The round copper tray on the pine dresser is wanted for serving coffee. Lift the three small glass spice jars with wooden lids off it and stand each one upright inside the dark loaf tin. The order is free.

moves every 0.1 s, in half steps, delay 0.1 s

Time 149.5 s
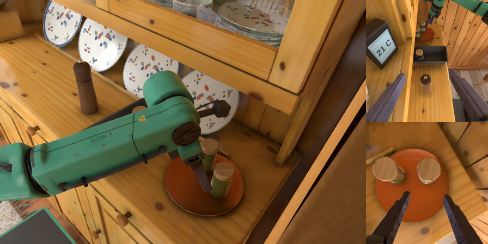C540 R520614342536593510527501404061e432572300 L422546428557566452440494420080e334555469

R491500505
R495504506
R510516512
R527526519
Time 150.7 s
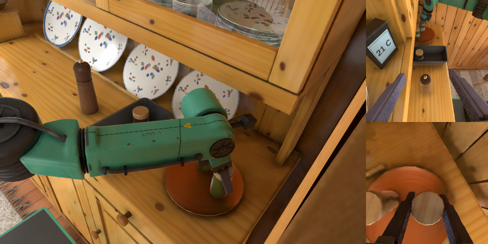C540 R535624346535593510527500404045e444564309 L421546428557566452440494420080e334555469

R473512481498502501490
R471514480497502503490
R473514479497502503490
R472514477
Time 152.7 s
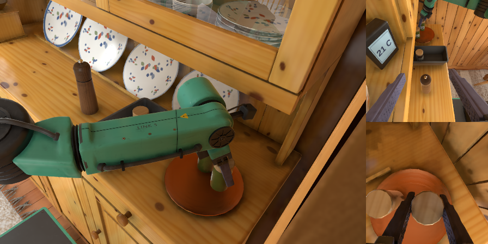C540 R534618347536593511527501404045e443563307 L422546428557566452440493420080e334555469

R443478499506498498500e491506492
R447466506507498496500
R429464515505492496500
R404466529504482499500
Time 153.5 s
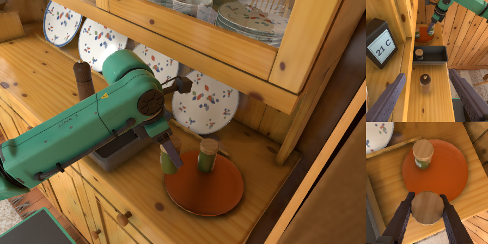C540 R502609353536592515541499409045e425574296 L421545428557566452440494420080e334555469

R404474575503476503500
R402480576502474501500
R402488576502474501500
R403496573503474503500
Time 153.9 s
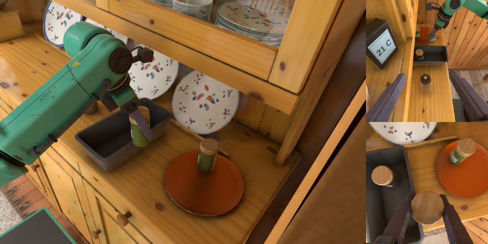C540 R484603368533592520556498417045e423575296 L422546428557566452440493420080e334555469

R418500561503478503500
R438502544502484501500
R461502524e553456517
Re546462515
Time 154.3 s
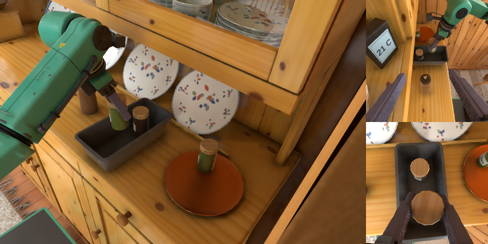C540 R470603380530592524565499424045e426574297 L421546428557566452440494420080e334555469

hold
R493500498
R493502498501496502500
R497518503501494502500
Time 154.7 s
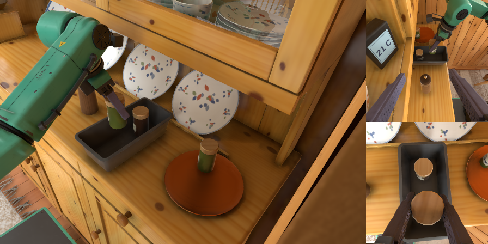C540 R469604380529592525566499425045e427573297 L421546428557566452440494420080e334555469

R501538510501494502500
R504560513502494501500
R506574513502494501500
R502566508502494501500
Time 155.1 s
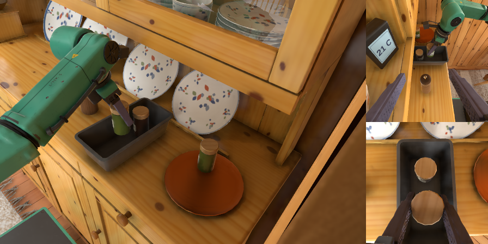C540 R471613383527593526568500427045e428572297 L421546428557566452440494420080e334555469

R497548503
R492532500
R489520499
R489510497
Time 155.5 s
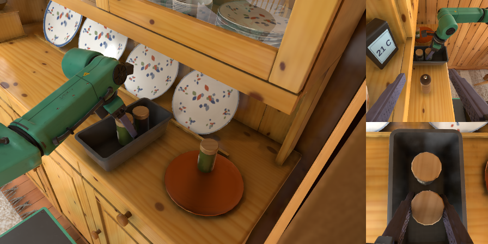C540 R472623385527593526570500428045e428572297 L422546428557566452440494420080e334555469

R491504497501498502512
R491502499
R491500499
hold
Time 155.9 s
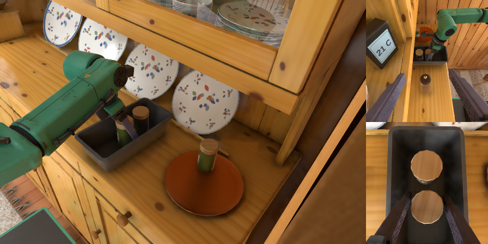C540 R472624385526593526570500428057e429571297 L421546428557566452440494420080e334555469

hold
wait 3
R492500500
R494500500
hold
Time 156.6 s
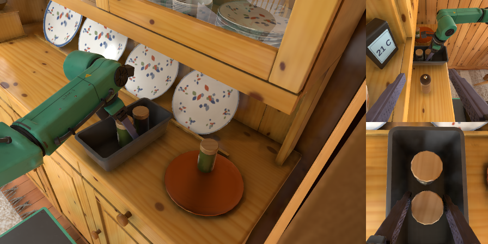C540 R473624385526593526570500428057e429571297 L421546428557566452440494420080e334555469

hold
hold
R483480493
R479456486
R475430480
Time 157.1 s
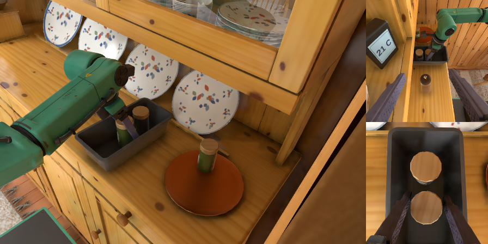C540 R473623384526593526570500428057e429572297 L422546428557566452440494420080e334555469

R474416477502500499500
R486424475504502499500
R507446475504506499515
R540478467505510496500
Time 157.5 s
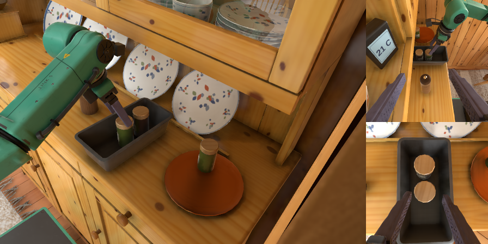C540 R470607380528592526569500427057e425574296 L421545428557566452440494420080e334555469

R567506459505514494500
R582522454506514492500e523484506
R586528453506516492500
R587530455506516492500
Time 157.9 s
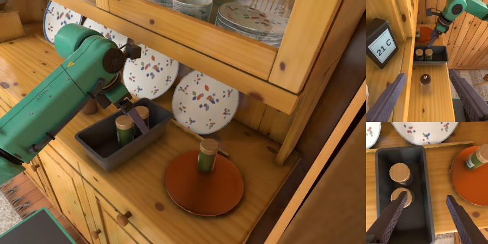C540 R483606372534590526562500421072e422576295 L421546428557566452440494420080e334555469

R588530460506516492500
R588530465505516490500
R582526467505516490500
R563520474506512492500
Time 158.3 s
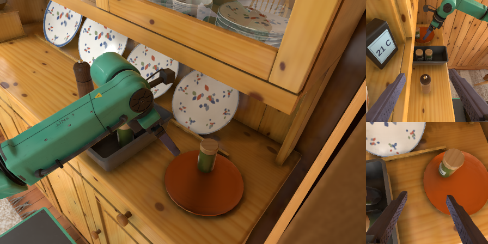C540 R503612363541588525551500414072e423576296 L421546428557566452440494420080e334555469

R543514483505508494500
R520508490
R501502498501502498500
hold
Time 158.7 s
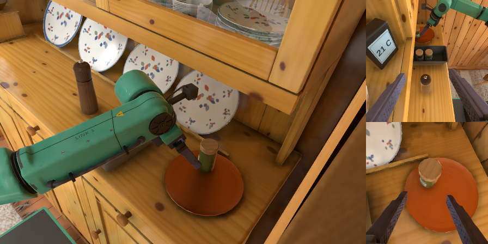C540 R514616359546586524546501411072e426576298 L422546428557566452440494420080e334555469

hold
hold
hold
hold
hold
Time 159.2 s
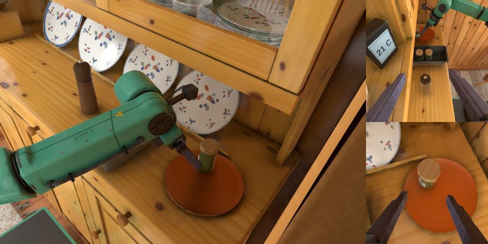C540 R514616359547585524545500411072e426576298 L422546428557566452440494420080e334555469

R491500505
hold
R492500502
hold
R502508508
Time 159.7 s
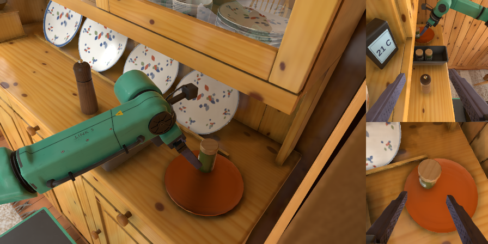C540 R514616359547585524545500411072e426576298 L421546428557566452440494420080e334555469

R520518519
R538528528501498502500
R549528531
R546518521501500498500e569470554
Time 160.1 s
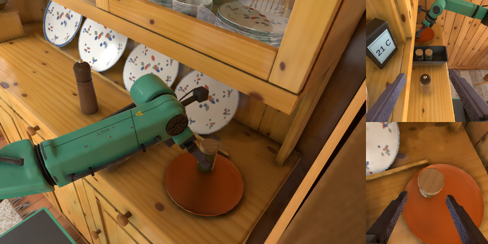C540 R521620364545586524546501411072e432573301 L421545428557566452440494420080e334555469

R527516506501500498500
R501518498498500501460
R489514491498500501460
R484506490500500500460
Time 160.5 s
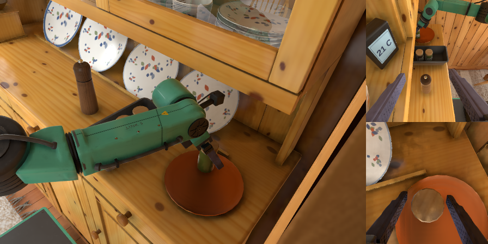C540 R529624366545586523545500411072e439569306 L422546428557566452440494420080e334555469

R481510487501500502460
R481510487499500502490
R481510487498500501490
R481510487498500501490
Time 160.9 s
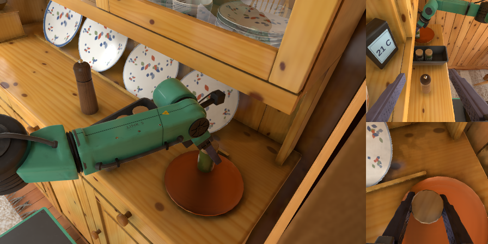C540 R529623367546586523546500411045e440569306 L421546428557566452440494420080e334555469

hold
hold
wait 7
R480508483501500502500
hold
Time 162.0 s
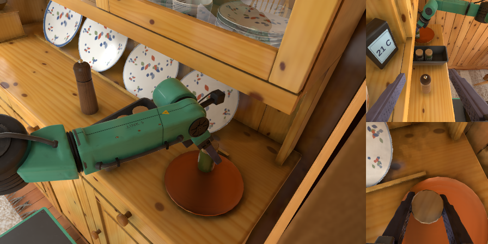C540 R530623367546586524546500411045e440569306 L421546428557566452440494420080e334555469

hold
hold
hold
R484476490503502497500
R476456489
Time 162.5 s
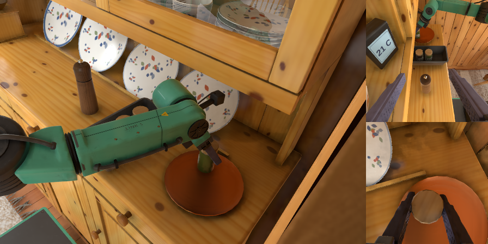C540 R529623366546586524546500411045e439569306 L421546428557566452440494420080e334555469

R444472482501498502500
R425472475
R413460476506490498500
R402460486504480499500
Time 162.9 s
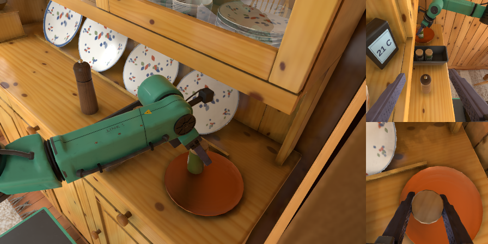C540 R521619362546586523546499411045e432572300 L422546428557566451440493420080e334555469

R396464501501472502500
R399458512501470502500
R400456522502470501500
R398458529502470501500
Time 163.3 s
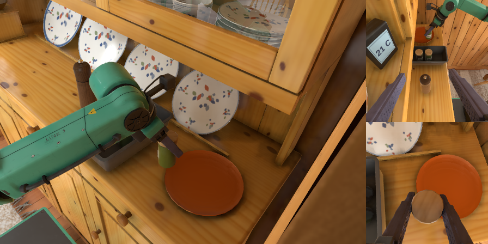C540 R501610360542585530560499420045e417578294 L421545428557566452440494420080e334555469

R395466532501468502500
R392476535501468504500
R395488540503470503500
R402498541502472501500
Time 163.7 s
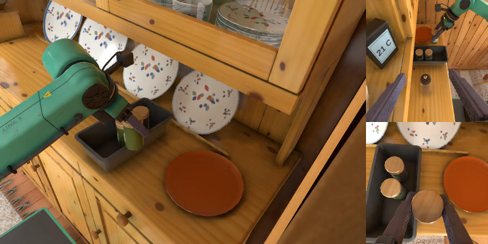C540 R480603366535586538576498434045e408579292 L422546428557566452440493420080e334555469

R418504533502476501500
R439504525502482501500
R464502513
R484500503502496501500
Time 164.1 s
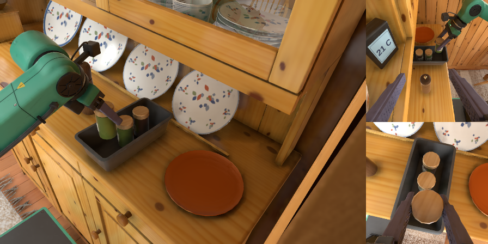C540 R464603374528586543585499447045e402580292 L421546428557566452440494420080e334555469

hold
hold
hold
hold
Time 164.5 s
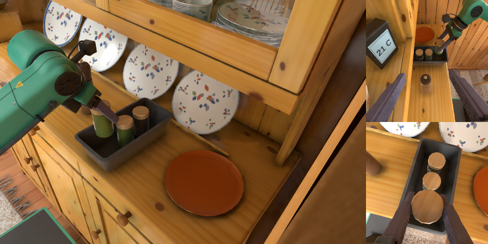C540 R462603375527586544586499449045e402581292 L421546428557566452440494420080e334555469

R495500497
R498498499
hold
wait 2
R494522495
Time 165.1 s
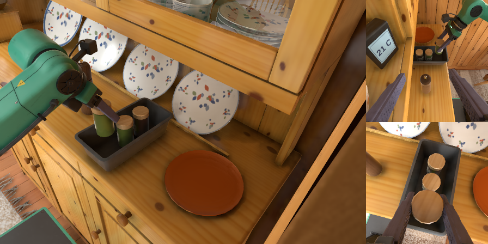C540 R463603375527586544586499449045e403580292 L422546428557566452440494420080e334555469

R494546495502498501500
R494566495
R494576495
R494568495
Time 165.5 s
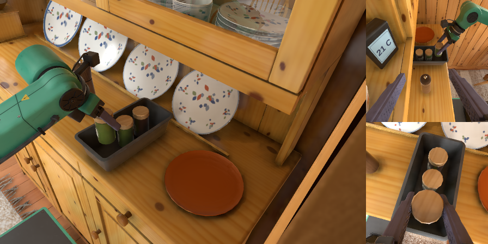C540 R463611375526586545586500449045e399581292 L421546428557566452440494420080e334555469

R494550495
R493532496
R493518498
R495510497
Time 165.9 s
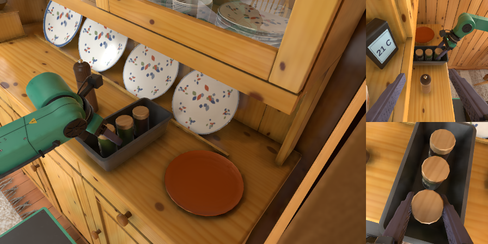C540 R463622375526585545586500449045e395581291 L421546428557566452440494420080e334555469

R495506497502500499512
hold
hold
hold
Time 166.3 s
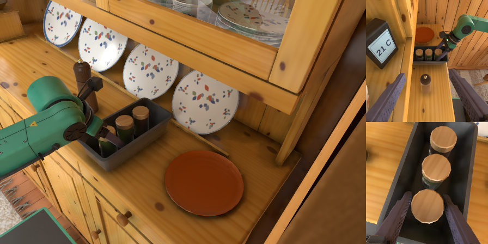C540 R463624375527585545586500449057e395581291 L421546428557566452440494420080e334555469

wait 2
R490478488
R483452480499500502500e538520516
R477428472494500506500e558518513
R475412466488500510523e592500505
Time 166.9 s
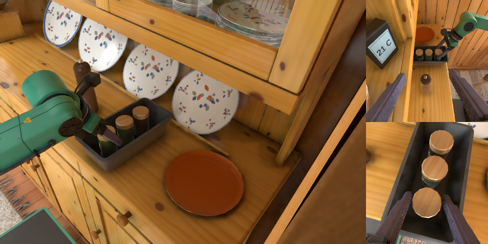C540 R462619373526586544586500449057e393581292 L422546428557566452440494420080e334555469

R474406464483500512500e618482502
R477408465483500512500
R480422470486500510500
R482442476490500507500
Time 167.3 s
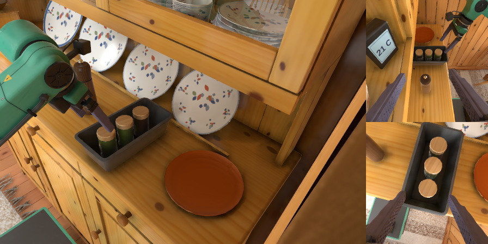C540 R458599366520592534586500449080e404581292 L421545428557566452440494420080e334555469

R487468485
hold
hold
hold
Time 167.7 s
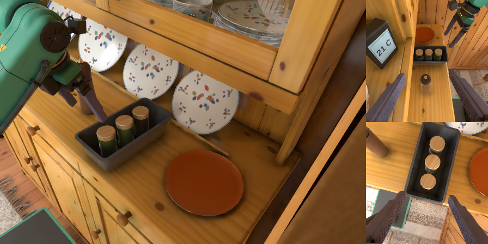C540 R456591364518594530586500449080e412579293 L421546428557566452440494420080e334555469

hold
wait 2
R496500495500498500500
hold
hold
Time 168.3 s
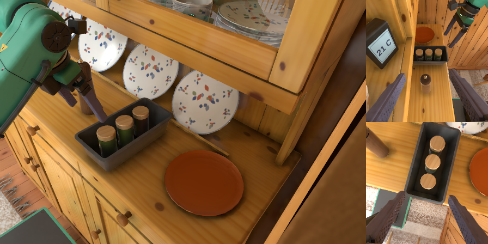C540 R456591364517594529586500449080e412578293 L421546428557566452440494420080e334555469

R497502497
hold
hold
hold
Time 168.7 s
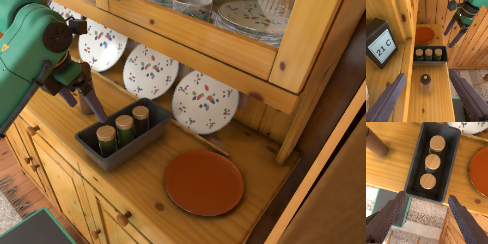C540 R456592364517594529586500449080e412578293 L421546428557566452440494420080e334555469

hold
hold
hold
hold
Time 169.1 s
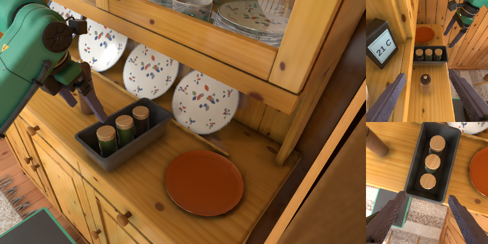C540 R456592364517594529586500449080e412578293 L421546428557566452440494420080e334555469

hold
hold
hold
hold
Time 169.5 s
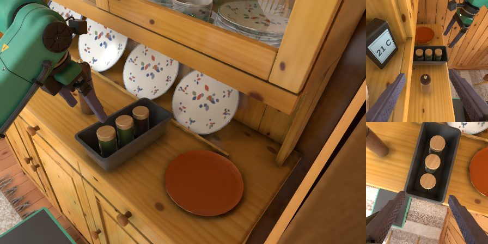C540 R456592364517594529586500449080e412578293 L421546428557566452440494420080e334555469

done
